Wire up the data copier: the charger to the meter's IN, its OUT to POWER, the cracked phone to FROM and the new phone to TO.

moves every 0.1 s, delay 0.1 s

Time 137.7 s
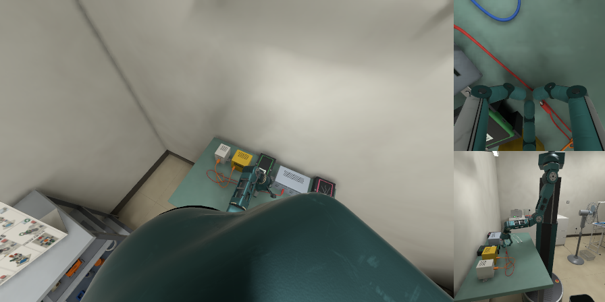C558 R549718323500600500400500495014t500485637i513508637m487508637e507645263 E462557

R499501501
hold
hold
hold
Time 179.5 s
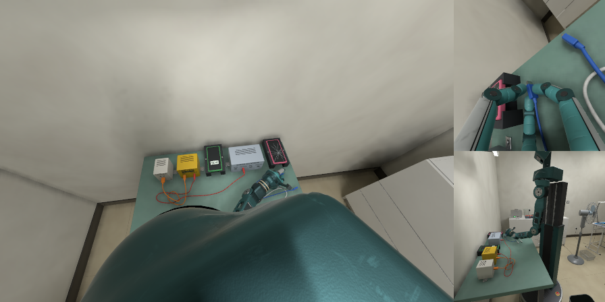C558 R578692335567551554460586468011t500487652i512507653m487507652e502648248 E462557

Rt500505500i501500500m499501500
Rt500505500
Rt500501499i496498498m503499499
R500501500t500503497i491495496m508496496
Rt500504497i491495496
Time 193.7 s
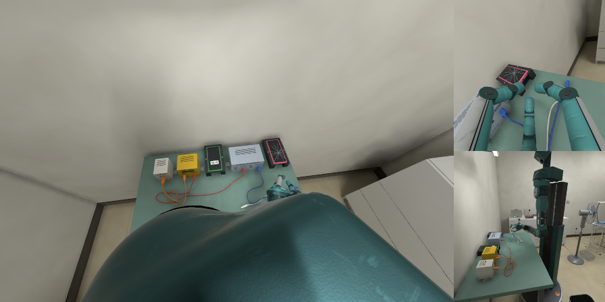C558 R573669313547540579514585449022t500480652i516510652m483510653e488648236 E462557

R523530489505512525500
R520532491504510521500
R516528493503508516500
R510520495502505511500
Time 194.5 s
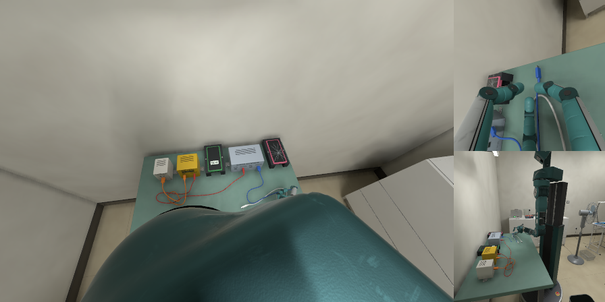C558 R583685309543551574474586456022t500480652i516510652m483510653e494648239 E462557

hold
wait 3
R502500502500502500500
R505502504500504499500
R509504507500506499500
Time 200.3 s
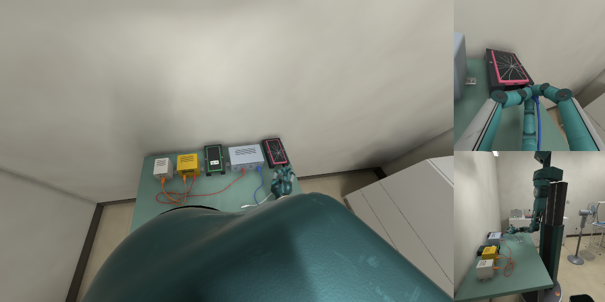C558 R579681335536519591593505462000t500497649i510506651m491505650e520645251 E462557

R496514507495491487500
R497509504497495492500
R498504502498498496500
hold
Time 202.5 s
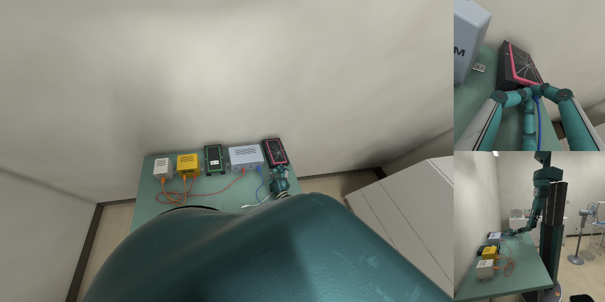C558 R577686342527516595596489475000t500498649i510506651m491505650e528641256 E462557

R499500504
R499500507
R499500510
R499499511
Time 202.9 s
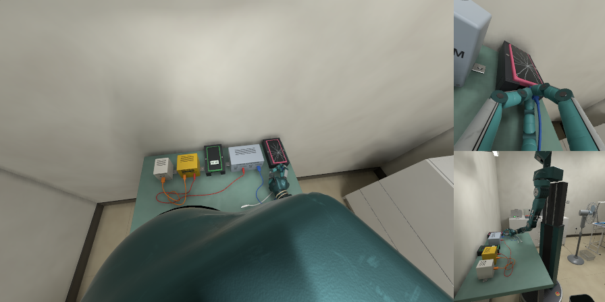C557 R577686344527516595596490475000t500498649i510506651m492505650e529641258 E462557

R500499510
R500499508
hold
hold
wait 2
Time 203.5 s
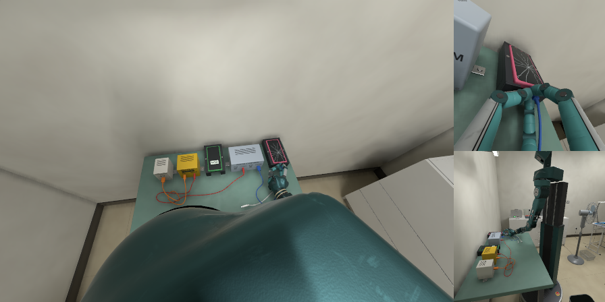C557 R576686344527516595596490474000t500498649i510506650m492505650e528641258 E462557

R501500505
R501500501
R501500499
R501500497
R501500496
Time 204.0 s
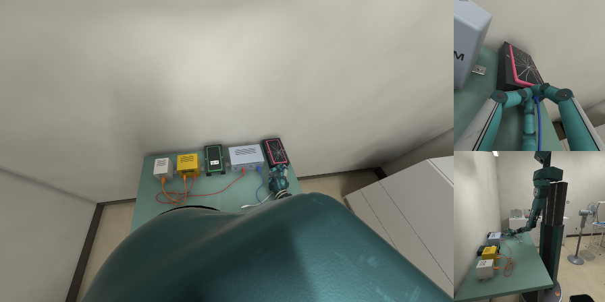C558 R576686343527516595596489475000t500498649i510506651m492505650e528641256 E462557

hold
R501500498
hold
hold
R500500503
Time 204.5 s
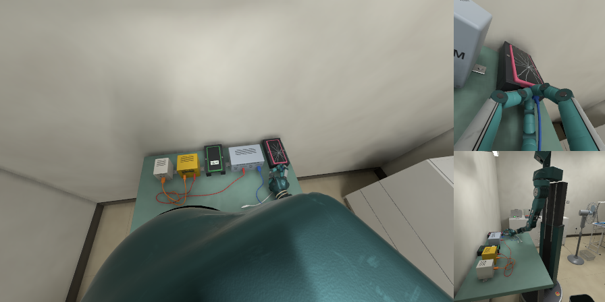C558 R577686343526516595596489475000t500498649i510506651m492505650e529641256 E462557

R500500507
R500499507
R500500506
R500500503
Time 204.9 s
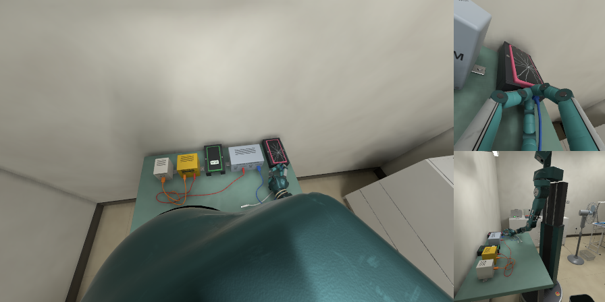C557 R576686345527516595596490475000t500498649i510506650m492505650e529641258 E462557

R501500499t500513492i478487484m521488485
R501500499t500506495i484491489m515491490
Rt500494500i496497497m503498498
Rt500485503i504503501m494504502
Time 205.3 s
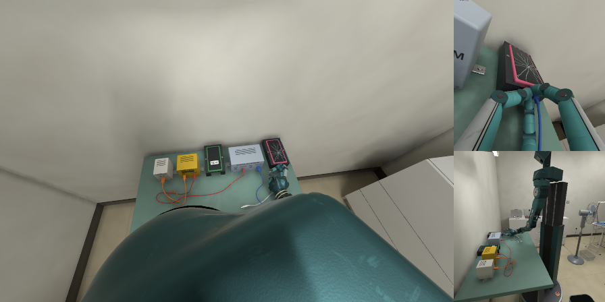C558 R576686343527516595596489475000t500497649i511506651m491505650e528641256 E462557

Rt500484504i506503502m492504503
Ri506503502m492505503
R500500500m495503502
R497500499t500492503i501500500m499501500
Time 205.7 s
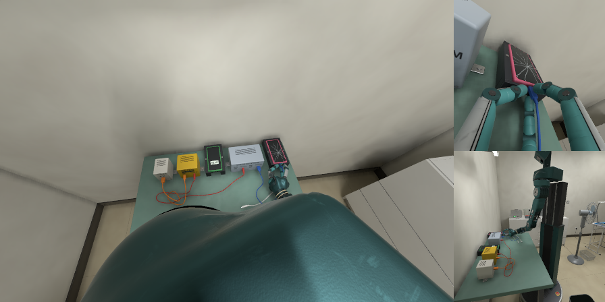C558 R577686343527516595596489475017t500486650i516509652m484509653e528641257 E462557

R495500496
R493499491t500492503
R491498486t500492503
R490495482t500493503
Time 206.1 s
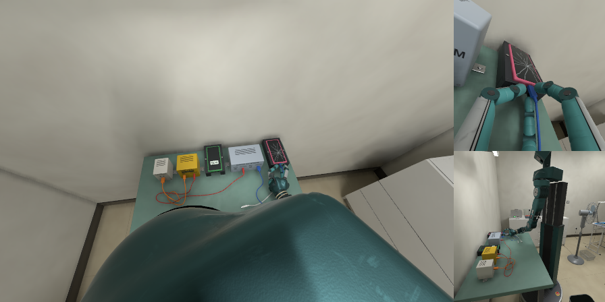C558 R575685340527516595596489475021t500481652i516509652m484509652e524643253 E462557

R492492479t500499500
R495486478t500503499
R498478477
R501470475
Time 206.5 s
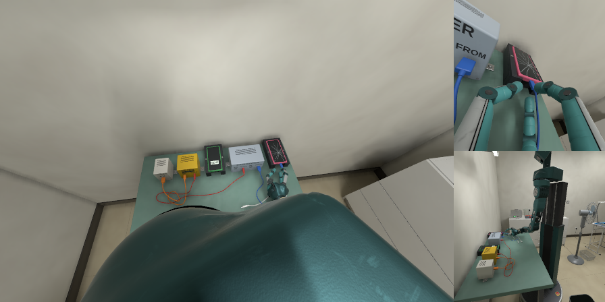C558 R573681332527516595596489475022t500479653i516509652m484509652e517646248 E462557

R503465475
R503466477
R502470481
R502478486
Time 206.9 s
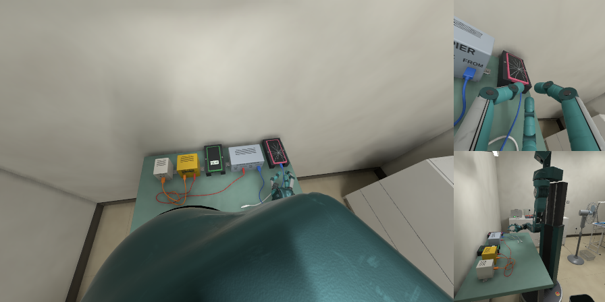C558 R574667321527516595596489475022t500480653i516509652m484509652e512647244 E462557

R502487492
R501494496
R499498499
hold
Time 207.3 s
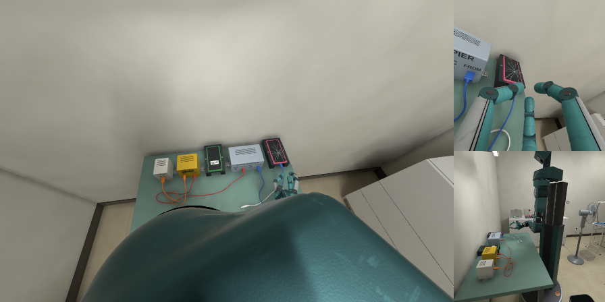C558 R574662318527516595596489475022t500480653i516509652m484509652e512647243 E462557

hold
hold
R500495500e501494500
R501487500e501486500
R500480500e501480500
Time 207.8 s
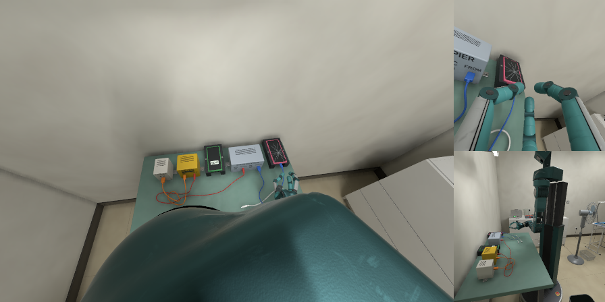C558 R574662318526516595596490475022t500480653i516509652m484509652e512646243 E462557

R500479500e501479500
R500483500e501482500
R500491500e501490500
hold
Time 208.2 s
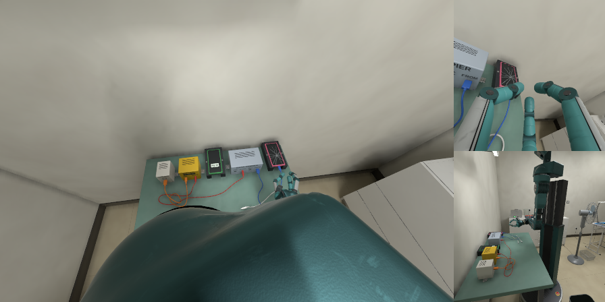C558 R574662318526516595596489475022t500480653i516509652m484509652e512647243 E462557

hold
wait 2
B498500501
B491500506
B479500514
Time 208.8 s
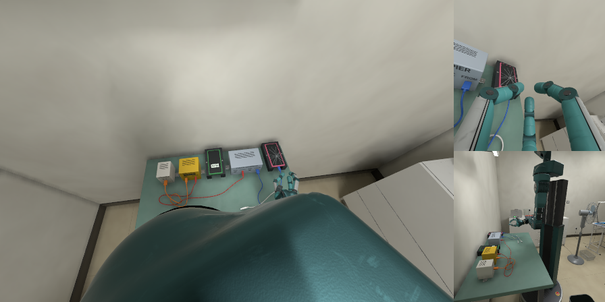C558 R574662318526516595596489475022t500480653i516509652m484509652e513647242 E462557

B466499524
R502499497 B455499533
B446498539
B439498542
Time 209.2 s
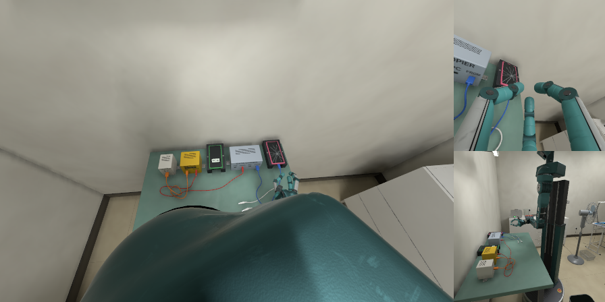C558 R574662318527516595596489475022t500480653i516509652m484509652e514647241 E462557

R500500500500499500500 B434497546
B433497546
B434497546
B438497542
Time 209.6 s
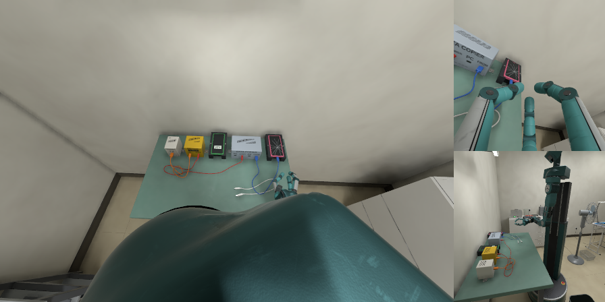C558 R574662319526516595596489476022t500480653i516509652m484509652e514647241 E462557

B444498539
R500501501 B453498532
B463499526
B475499517
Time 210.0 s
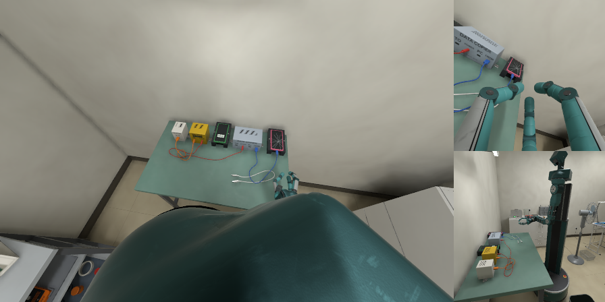C557 R574662319526516595596490476022t500480653i516509652m484509652e512647243 E462557

R499500502 B487499508
hold
hold
hold
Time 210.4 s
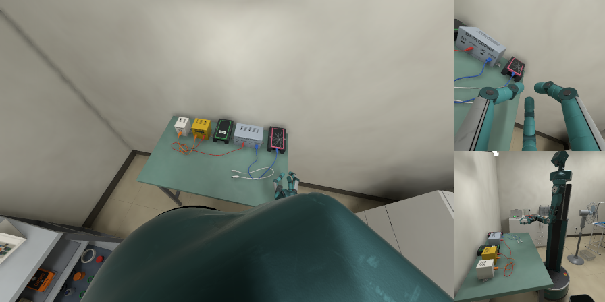C558 R574662318526516595596489476022t500480653i516509652m484509652e512647244 E462557

hold
hold
R497500500500498498500i501501500m499501500 B500500500
R490500504500496494500t500497499i503502500m497502500
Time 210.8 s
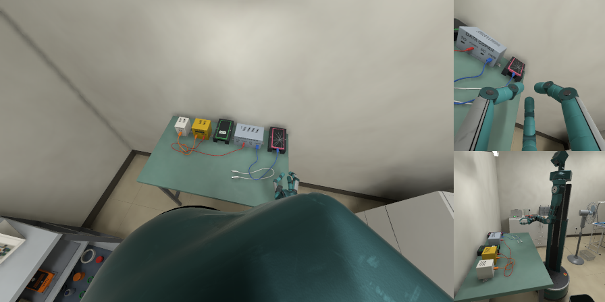C558 R574662318526516595596489476022t500480653i516509652m484509652e512647244 E462557

R481501508500492488500
R473501511501488484500t500498500
R465501512502485480500
R460501511502483477500
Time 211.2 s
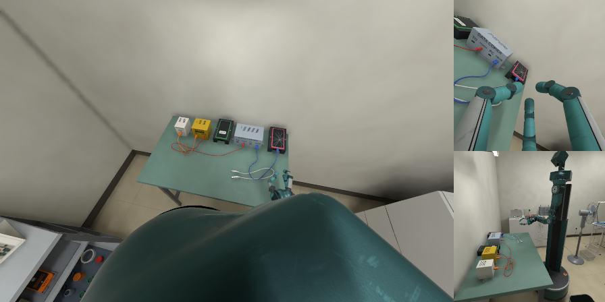C558 R565662322515511598595471489028t500478652i519511652m481511652e509648243 E462557

R458501510503482476500
R457501509504481476500
R457501508505480477500
R457502506506480478500
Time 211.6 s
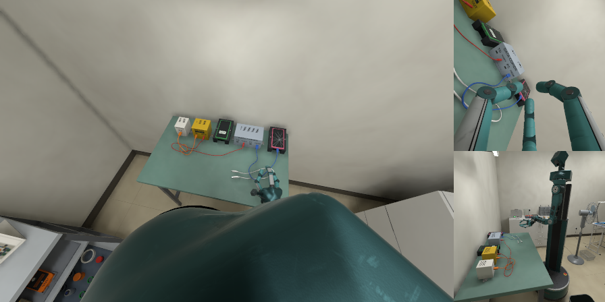C558 R546663326491504600580440509028t500478653i519511652m481511652e505648243 E462557

R457502503507480478500
R457502501508479478500
R457502499508479479500
R457502498509479480500
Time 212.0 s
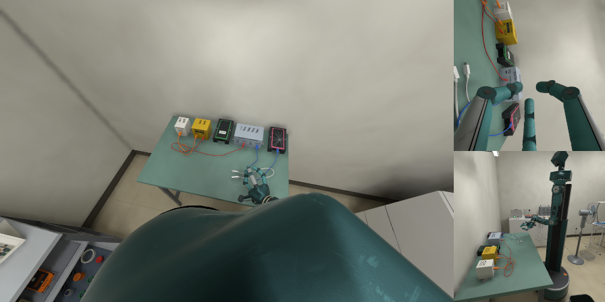C558 R527663327463501593552417521028t500478653i519511652m481511652e501648242 E462557

R457502497510479480500
R458503495510478481500
R459503493510478481500
R459503491511478482500
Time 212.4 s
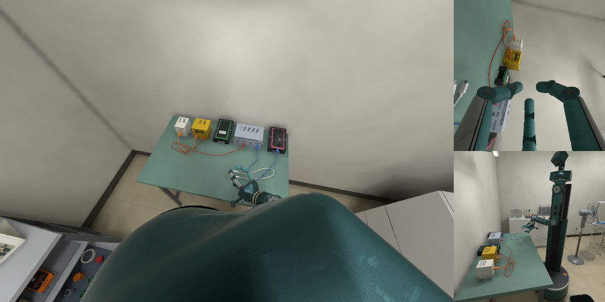C558 R509665324437503577520404519028t500478653i519511652m481511652e498648240 E462557

R461504490512478483500
R462504489512478483500
R463504487512478483500
R464504486513478484500
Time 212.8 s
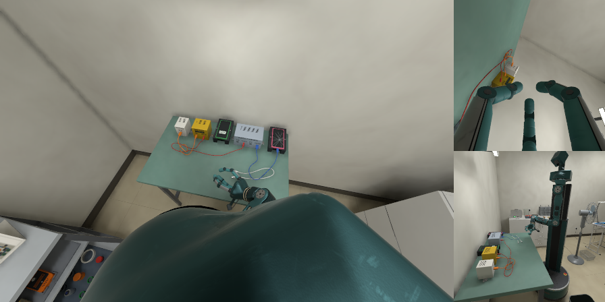C558 R491666319417510555491401504028t500478653i519511652m481511652e495648237 E462557

R465505485513477484500
R466505485513477485500
R468505484513477485500
R470505484514477486500
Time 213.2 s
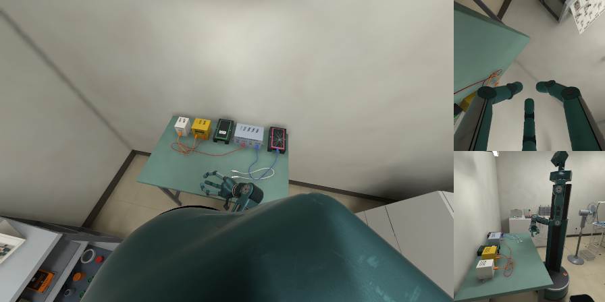C558 R476669312406522528471407478028t500478653i519511652m481511652e495648234 E462557

R471505483514477486500
R472506483514477487500
R473506483515477487500
R474505483515477487500
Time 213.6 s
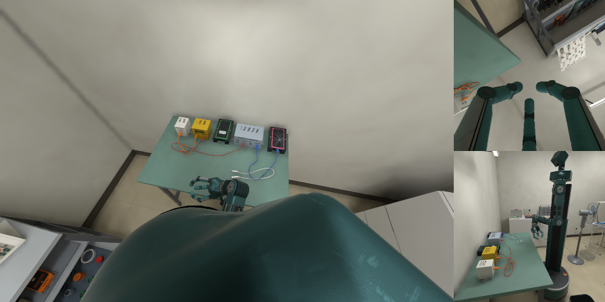C558 R464672304408538502466421449028t500478653i519511652m481511652e496648230 E462557

R476505483515477488500
R477505483515477488500
R478505483516477489500
R479504484516477489500
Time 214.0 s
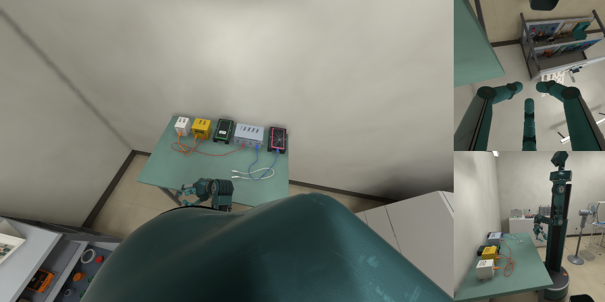C558 R454675296419556482476441423028t500478653i519511652m481511652e498648228 E462557

R480504484516477489500
R481504485517477489500
R482504485517477490500
R482503486516477491500
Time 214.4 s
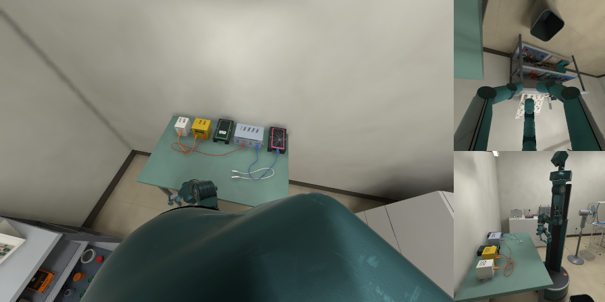C558 R447677289437573474498465406028t500478653i519511652m481511652e502647227 E462557

R482502487517478491500
R483502488518478491500
R483502488518477491500
R483501488518477491500
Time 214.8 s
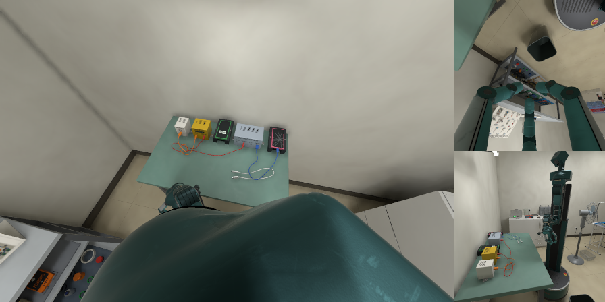C558 R440679283457587477526487404028t500478653i519511652m481511652e506647229 E462557

R483499489518478492500
R484499490518478492500
R483499491519478493500
R483498490519478493500
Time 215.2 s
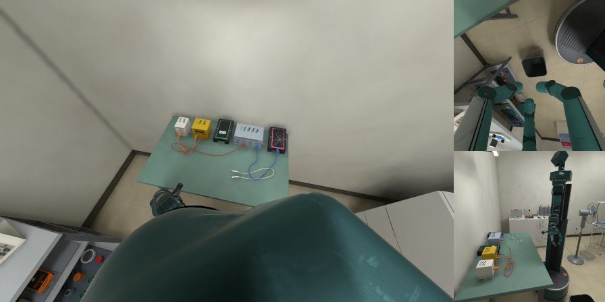C558 R434679279474596491556507417028t500478653i519511652m481511652e508648233 E462557

R485497491517481494500
R487497493515484495500
R490498495511488497500
R494499497507492499500
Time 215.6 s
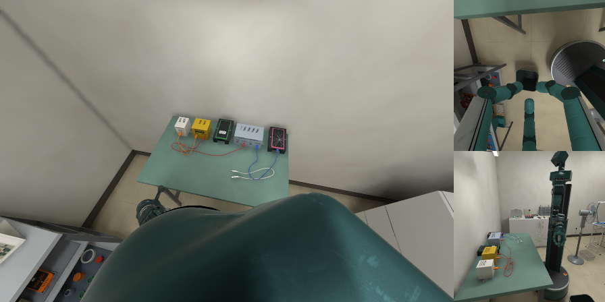C558 R428678276483598509577519439028t500478653i519511652m481511652e508648236 E462557

hold
R500500500501499500500
hold
hold
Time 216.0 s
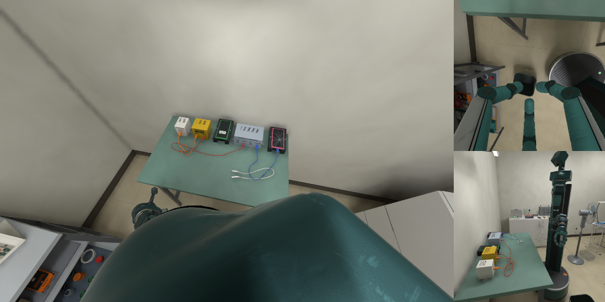C558 R427677276483598513580521443028t500478653i519511652m481511652e508648236 E462557

hold
B500500494
B500500484
B500500471
B500500459
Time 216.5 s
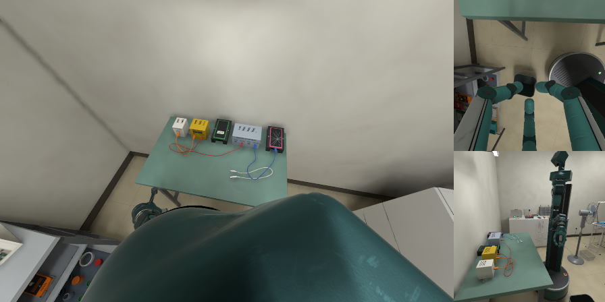C558 R427677276483598513580521443028t500478653i519511652m481511652e508648236 E462557

B500500449
R501500501 B500500440
B500500433
B500500427
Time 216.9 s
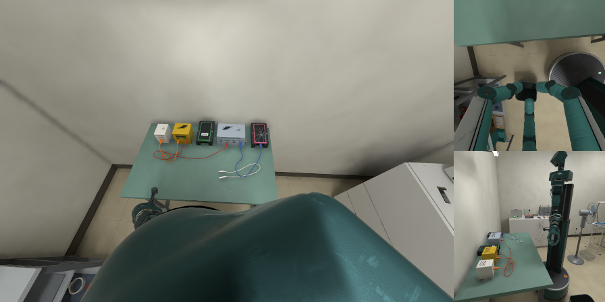C558 R427677276483598513580521443028t500478653i519511652m481511652e508648236 E462557

B500500423
B500500420
B500500419
B500500420
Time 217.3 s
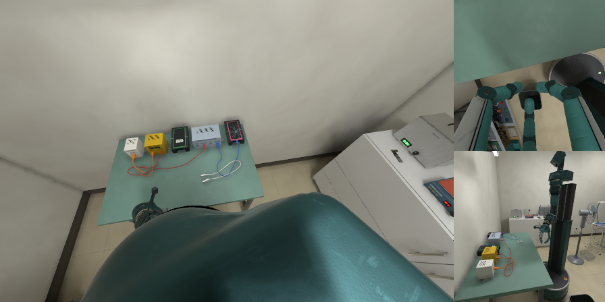C558 R427677276483598513580521443028t500478653i519511652m481511652e508648236 E462557

B500500423
B500500428
B500500434
B500500443
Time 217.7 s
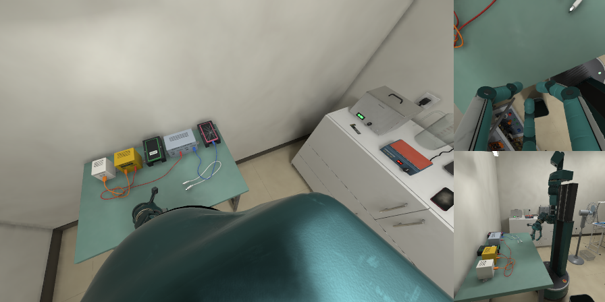C558 R427677276483598512580521443028t500478653i519511652m481511652e508648236 E462557

B500500452
B500500463
B499500474
R499500499 B499500486
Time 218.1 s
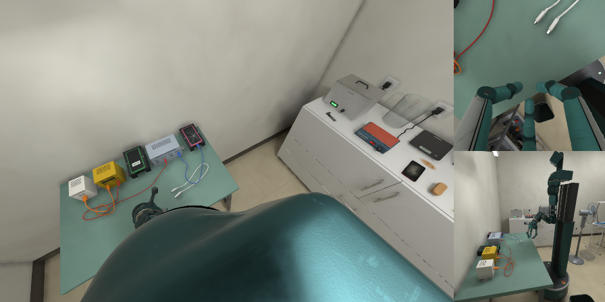C558 R427677276483598512580521443028t500478653i519511652m481511652e508648235 E462557

B503500491
B512500482
B523499464
B532498448
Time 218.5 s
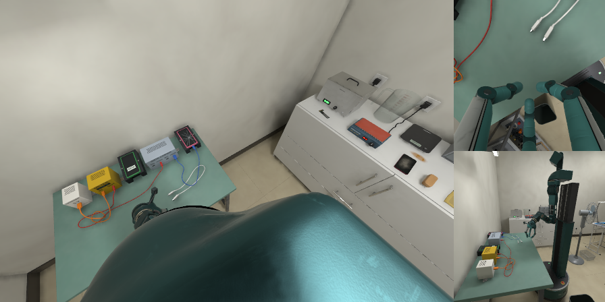C557 R426677277482598513580522443028t500478653i519511652m481511652e507648237 E462557

R498502505 B537498441
B536498444
B530499453
B519499470
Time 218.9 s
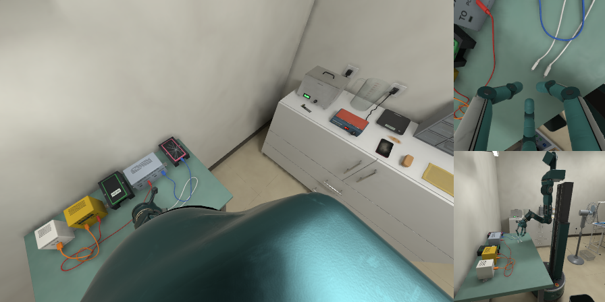C558 R427678276483598512580521443028t500478653i519511652m481511652e509648234 E462557

R503498496
R502498495
hold
hold
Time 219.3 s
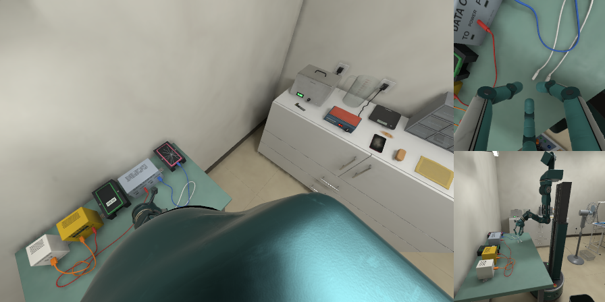C557 R427677276483598513580521443028t500478653i519511652m481511652e508648236 E462557

R499501502
hold
hold
hold
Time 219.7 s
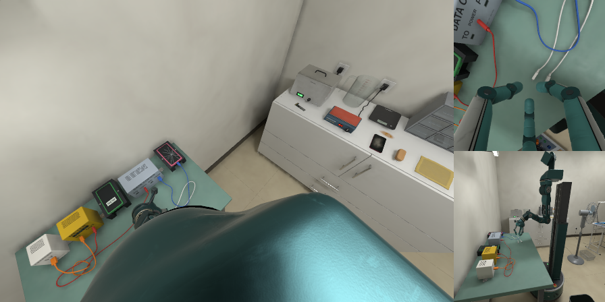C558 R427678276483598512580521443028t500478653i519511652m481511652e509648235 E462557

hold
R500503500e500503500
R500511501e500511500
R500519501e500519500
